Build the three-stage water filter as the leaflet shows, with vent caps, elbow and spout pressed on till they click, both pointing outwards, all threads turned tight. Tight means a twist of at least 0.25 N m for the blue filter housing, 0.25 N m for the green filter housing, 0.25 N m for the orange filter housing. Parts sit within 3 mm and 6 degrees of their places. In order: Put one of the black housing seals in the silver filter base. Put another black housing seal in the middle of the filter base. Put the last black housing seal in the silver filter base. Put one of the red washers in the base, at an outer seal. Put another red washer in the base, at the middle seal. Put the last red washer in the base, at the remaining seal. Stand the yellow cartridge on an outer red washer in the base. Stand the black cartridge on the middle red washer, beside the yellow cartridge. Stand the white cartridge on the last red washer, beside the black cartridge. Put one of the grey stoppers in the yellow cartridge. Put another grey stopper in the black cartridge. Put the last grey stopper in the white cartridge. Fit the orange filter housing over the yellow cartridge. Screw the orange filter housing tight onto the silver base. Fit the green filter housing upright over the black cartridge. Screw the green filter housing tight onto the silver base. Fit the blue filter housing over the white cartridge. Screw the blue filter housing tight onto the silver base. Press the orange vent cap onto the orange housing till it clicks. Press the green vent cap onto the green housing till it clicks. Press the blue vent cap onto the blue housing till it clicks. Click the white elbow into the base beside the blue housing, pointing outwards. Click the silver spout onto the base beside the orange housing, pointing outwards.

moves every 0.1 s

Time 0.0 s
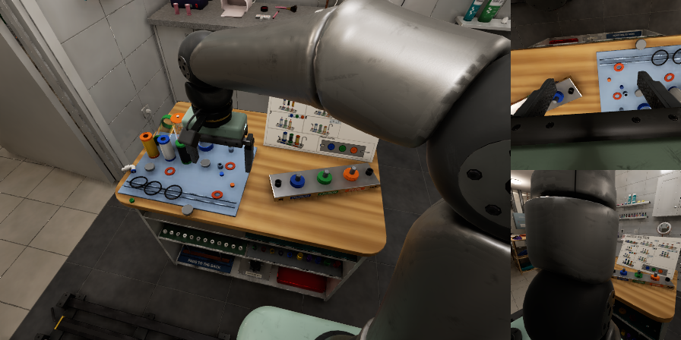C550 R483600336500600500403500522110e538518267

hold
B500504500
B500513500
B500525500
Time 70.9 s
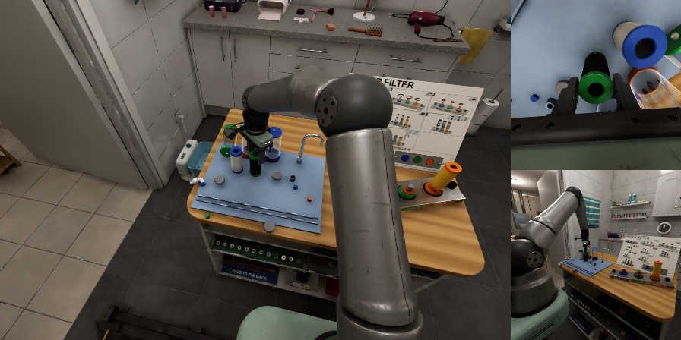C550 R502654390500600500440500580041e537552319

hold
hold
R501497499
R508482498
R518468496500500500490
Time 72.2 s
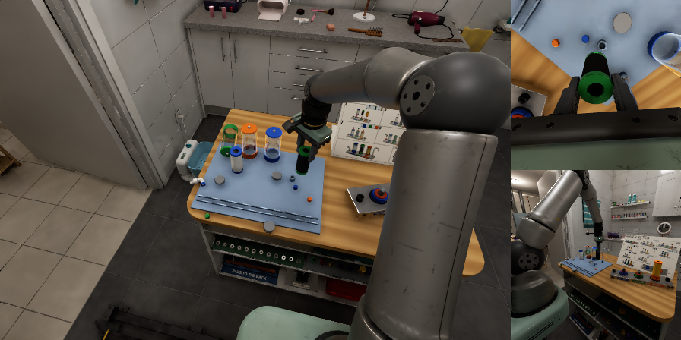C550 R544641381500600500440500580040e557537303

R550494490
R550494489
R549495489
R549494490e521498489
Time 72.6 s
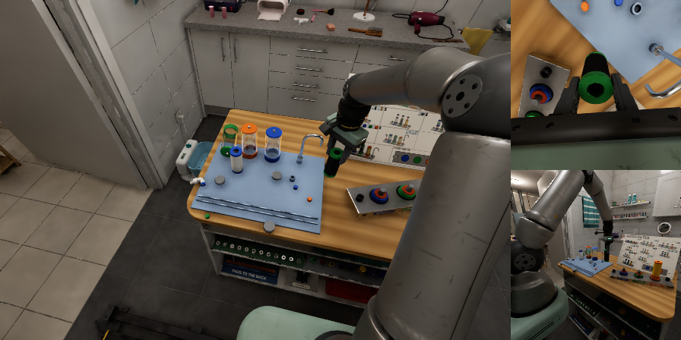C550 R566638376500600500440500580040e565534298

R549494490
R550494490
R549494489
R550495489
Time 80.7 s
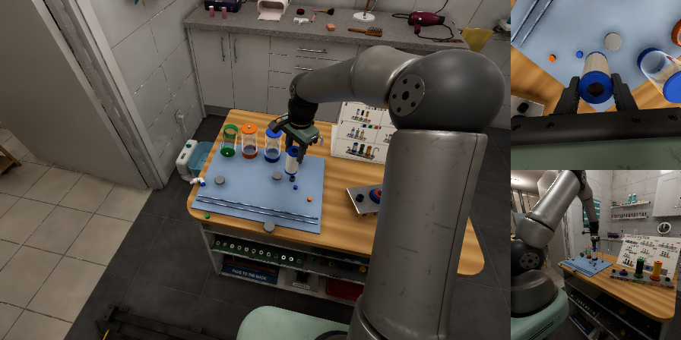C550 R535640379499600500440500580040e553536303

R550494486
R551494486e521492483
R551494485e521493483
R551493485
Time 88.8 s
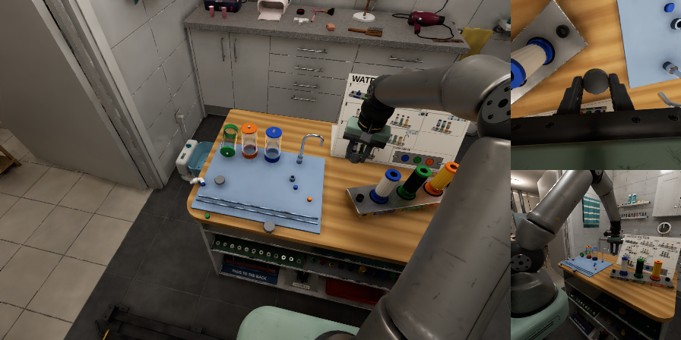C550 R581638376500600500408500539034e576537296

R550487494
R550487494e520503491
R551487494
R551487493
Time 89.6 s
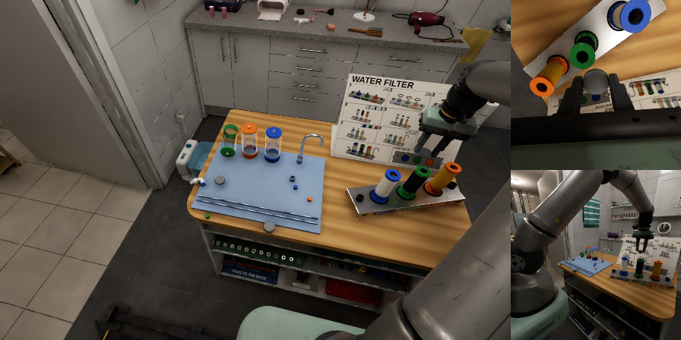C550 R627626370500600500408500539034e592542290

R550488494
R549493494
R539513495
R526529497e519520503
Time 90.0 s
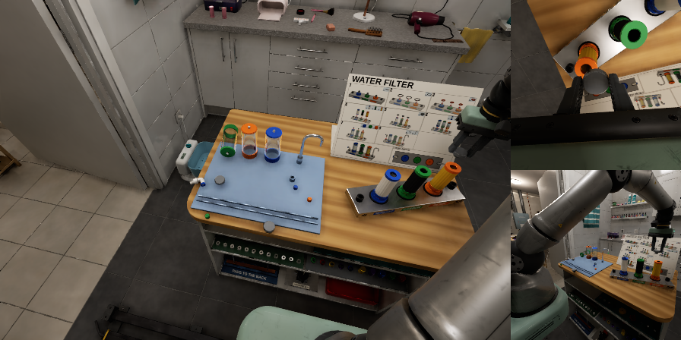C550 R647625367499600500408500539034e600550292

R513523499
hold
hold
hold
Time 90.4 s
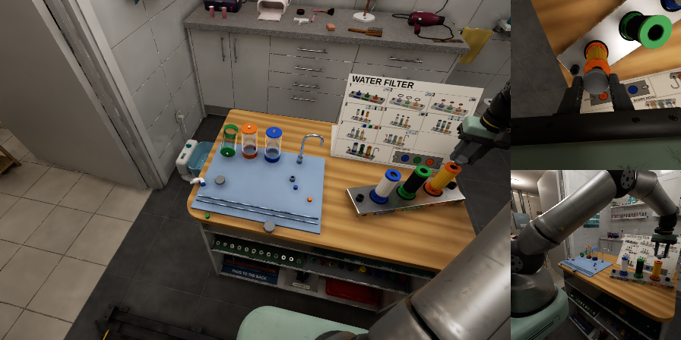C550 R650631367500600500408500539034e604553292

R499508500
R498516500
R498516500
R499512500
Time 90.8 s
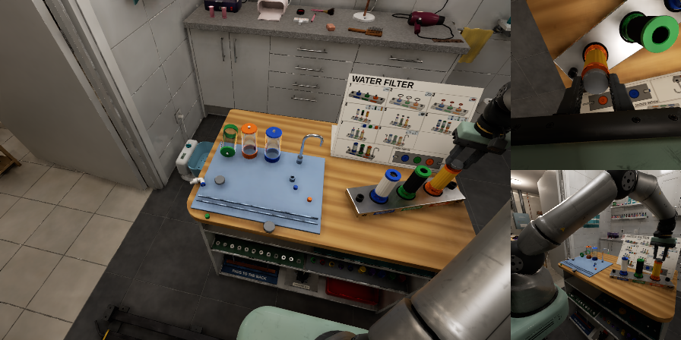C550 R650636367500600500408500539034e604554292

R500506499
hold
hold
R500501500
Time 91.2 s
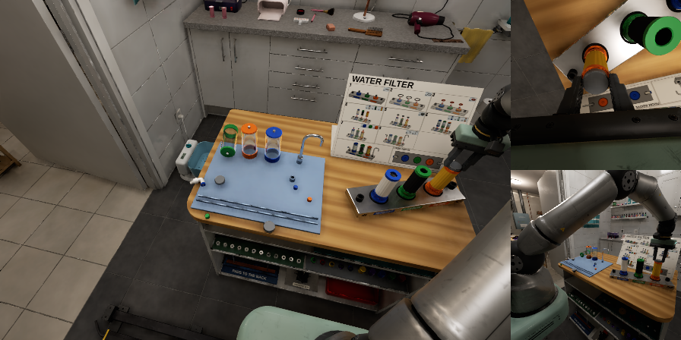C550 R650638367500600500408500539034e604554292

R500501500499500500512
hold
hold
hold
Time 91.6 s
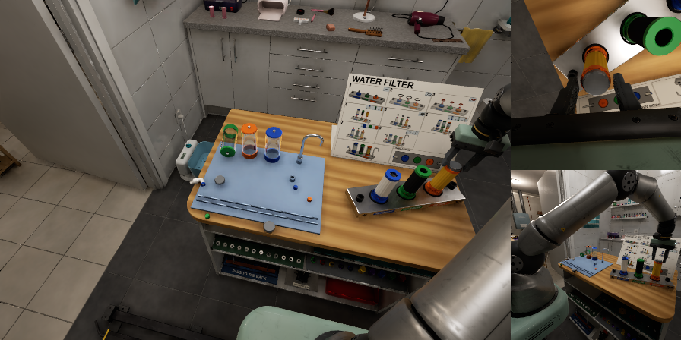C550 R650638367500600499408500539046e604555293

R500496500
R499477500
R495458499
R481456496
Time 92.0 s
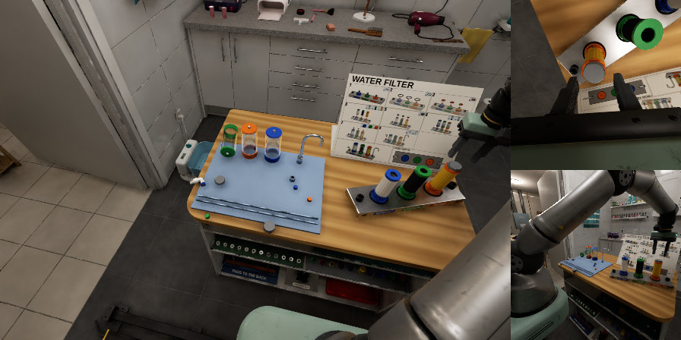C550 R648626366500600500408500539046e602551292

R468468493
R458486490
R452502489
R451511488
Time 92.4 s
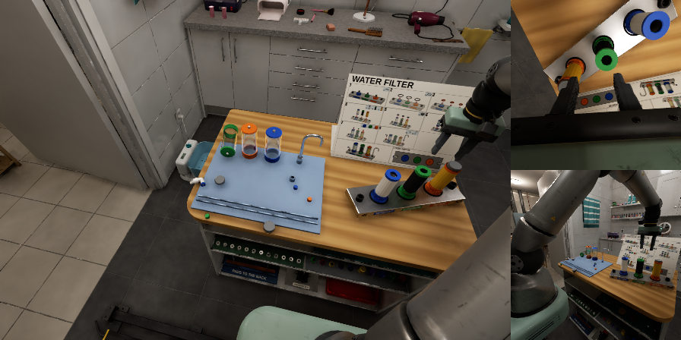C550 R628622362500600500408500539046e592539285

R451514488
R451515489e481484488
R451515489
R452514488
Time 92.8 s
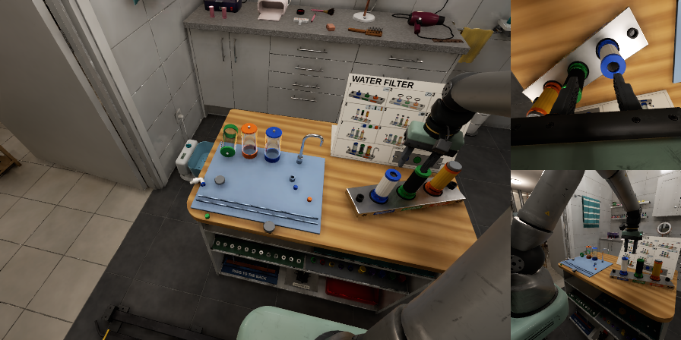C550 R606628357500600500408500539046e582531280

R451514489
R451514489
R451515489
R451515489
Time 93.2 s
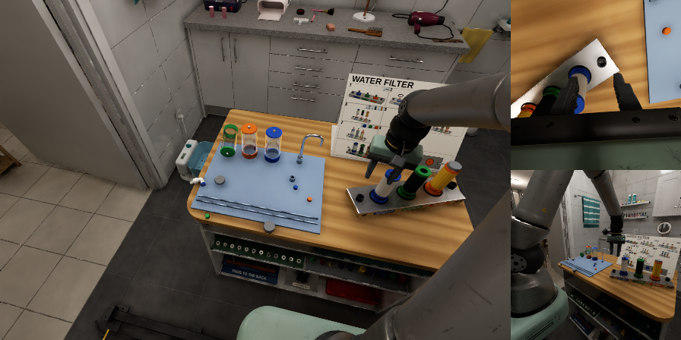C550 R584635352500600499408500539046e573526278

R451514489
R451514488
R451515488
R451515489
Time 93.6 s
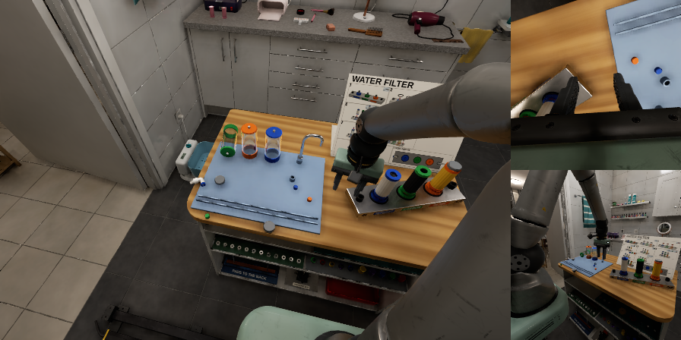C550 R562642346500600499408500539046e565524278

R451514489e488499504
R451514488e489500506
R452515488
R451515489
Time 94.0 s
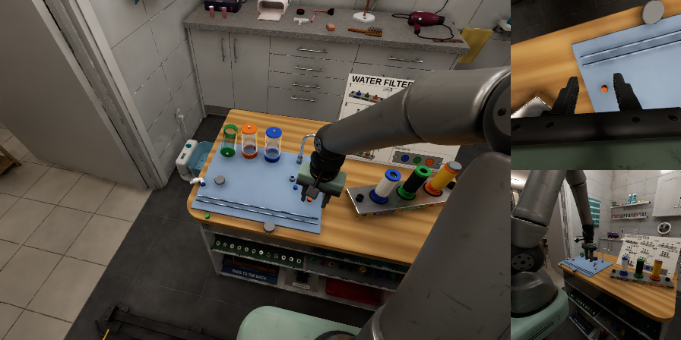C550 R540648341500600499408500539046e559524281

R451515489
R451515489
R452516489
R458522490
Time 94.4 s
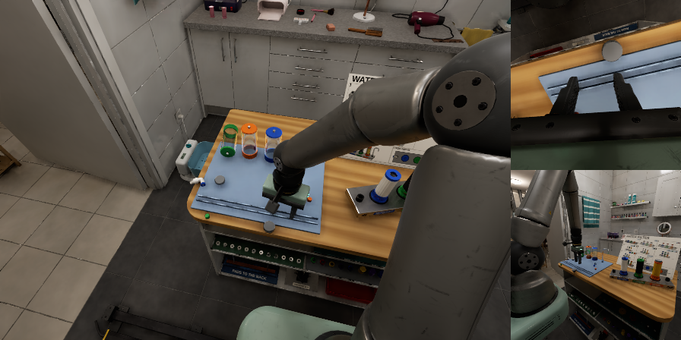C550 R519656337500600499408500539046e550526288

R467526492
R481518496
hold
hold
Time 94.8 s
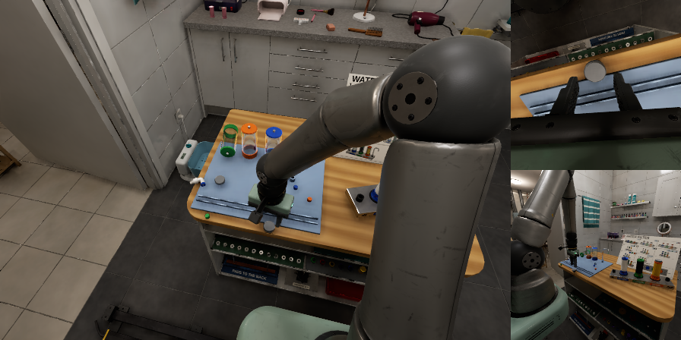C550 R512662335500600499408500539046e545530294

hold
R500512500501500500506
R501523500
R501522500
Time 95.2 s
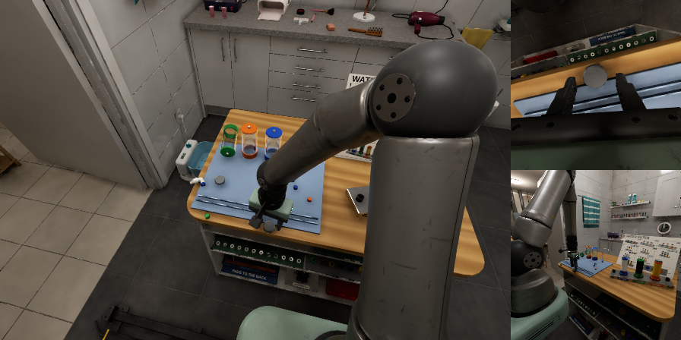C550 R512668335500600500408500539052e543532298

R501516500
R500509500
hold
hold
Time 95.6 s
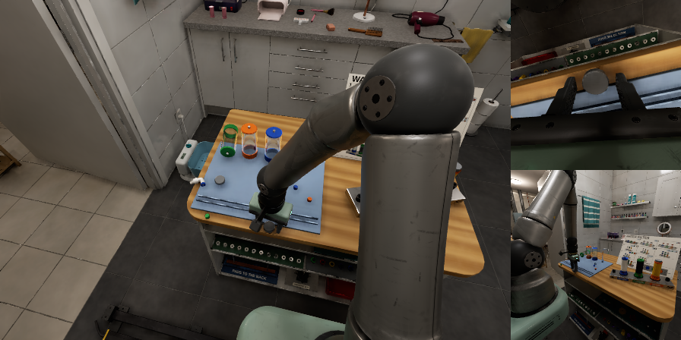C550 R512671335500600500408500539052e542534301

R500500500500500500478
R500500500
hold
hold
R501496500500500500495
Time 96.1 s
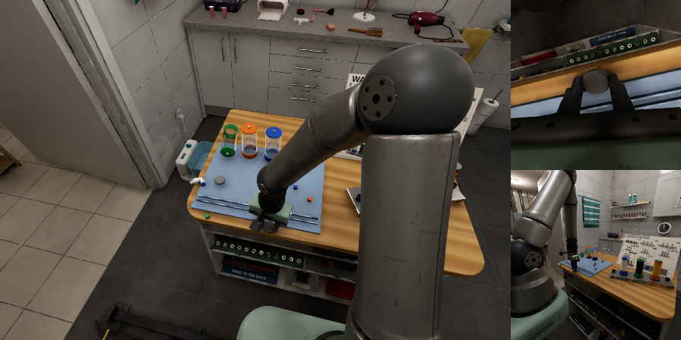C550 R512671335500600500408500539035e542534301

R504478501
R509459502
R521458505e524481468
R534467508
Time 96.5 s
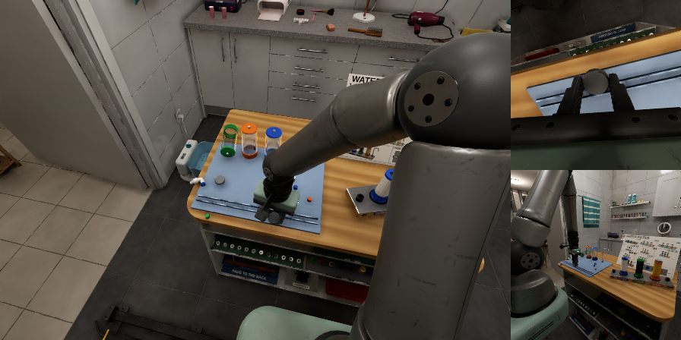C550 R517657336500600501408500539034e548527290

R544477511
R547482512
R549484513
R549485512
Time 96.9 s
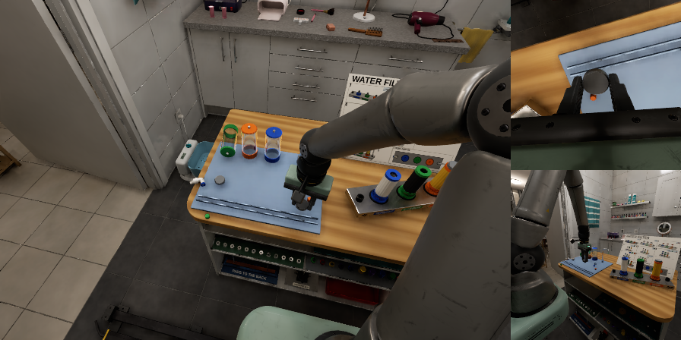C550 R538648341500600500408500539034e557524282

R548485512
R548485512
R549484512
R549485512
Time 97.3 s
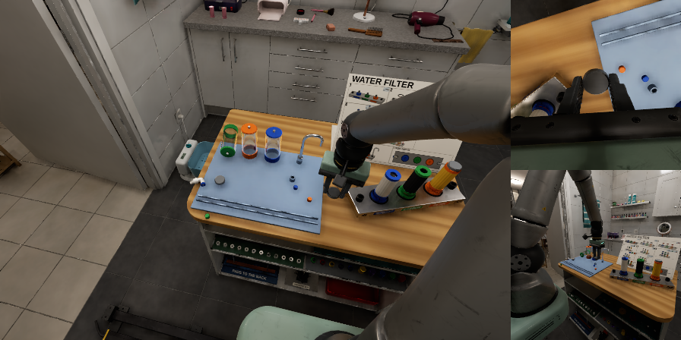C550 R560641347500600500408500539034e563524278

R548485513
R549485513e519505499
R549485512e520506500
R549485512
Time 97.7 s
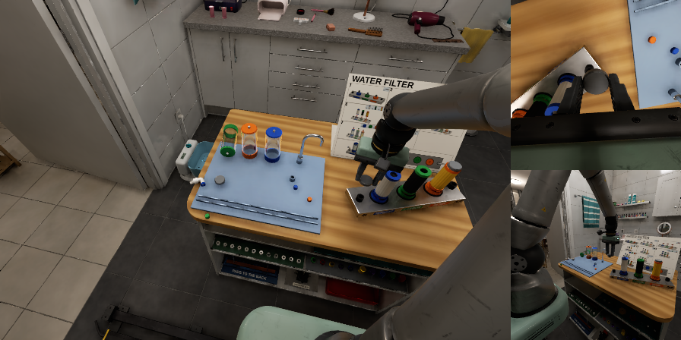C550 R581634352500600500408500539034e571526277

R548484512
R548485512
R548485512
R549485512
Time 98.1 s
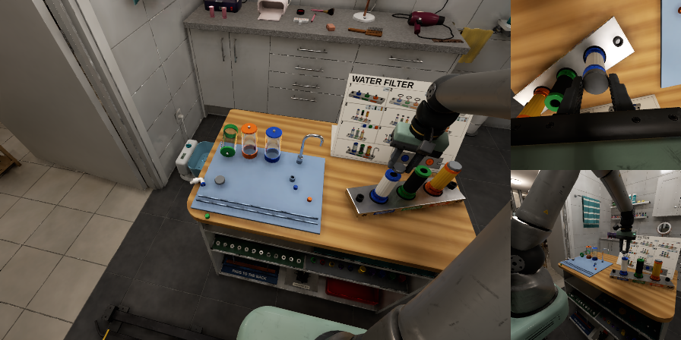C550 R603627357500600500408500539034e579529279

R549486512
R547491512
R538511510
R526528507e522519511
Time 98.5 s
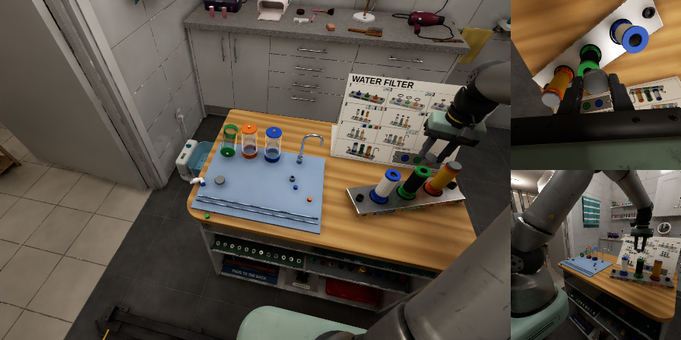C550 R623625362500600500408500539034e589537285

R512522504
R503507501
hold
R500501500
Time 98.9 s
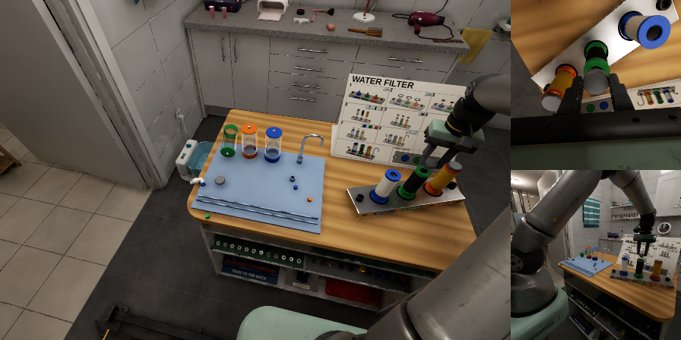C550 R627631363500600500408500539034e593540286

hold
hold
R499508500
R498515499
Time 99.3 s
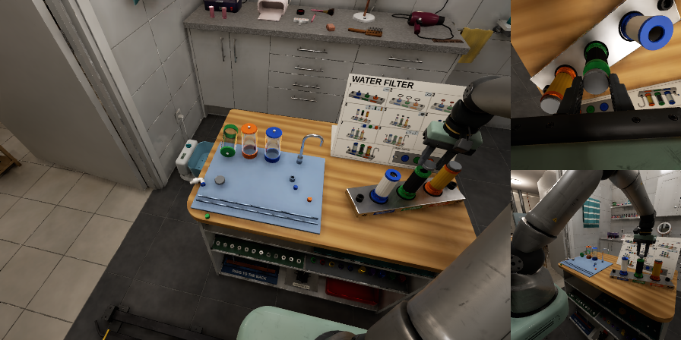C550 R626634363500600500408500539034e593540286

R499516499
R500511500
R500506500
hold
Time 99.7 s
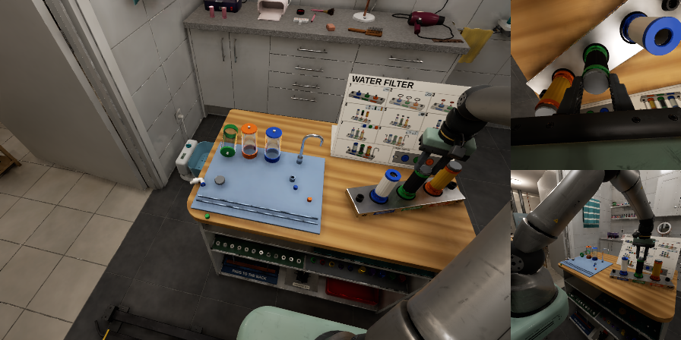C550 R626638363500600500408500539034e594541287

hold
R500500500500500500511
hold
hold
hold
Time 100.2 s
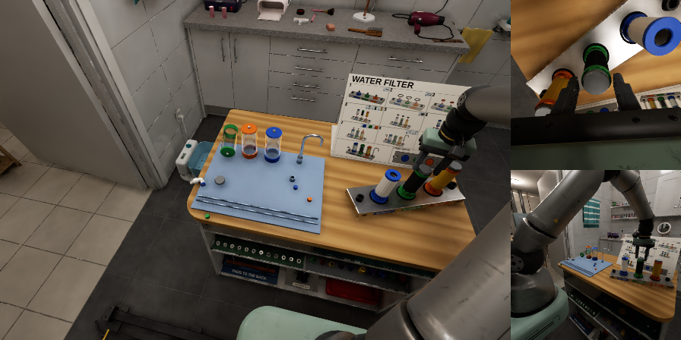C550 R626638363500600500408500539045e594541287

R499497500
R495478501
R488460502
R470469503
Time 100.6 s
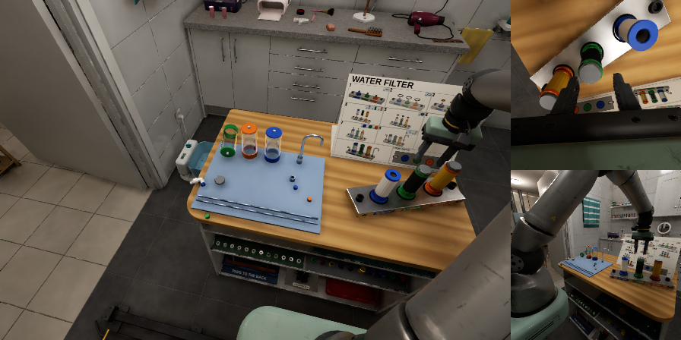C550 R622627364500600501408500539045e590538285

R455489505
R448503505
R446509505
R446511505e485495504
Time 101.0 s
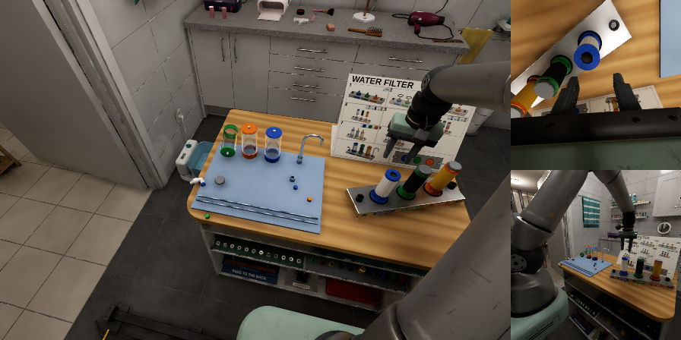C550 R599628366500600500408500539045e580533285

R446511505
R447511505
R447511506
R447511505
